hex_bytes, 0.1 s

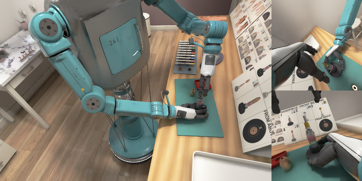R 203 698 518, 62 51 60, 73 -10 -67, 67, tips 17 14 125, 22 91 128, 5 101 126. L 215 536 518, 0 100 0, 28 0 96, 95, tips 16 9 124, 24 -102 125, 7 -101 125. Base. Camera 719, -10 71 69, 99 14 0

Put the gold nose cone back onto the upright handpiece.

8008008008008008007418008008008008008008008008008328CC8327FF7F86673A57F57CD7FE7FD83B8017FF836801800800800
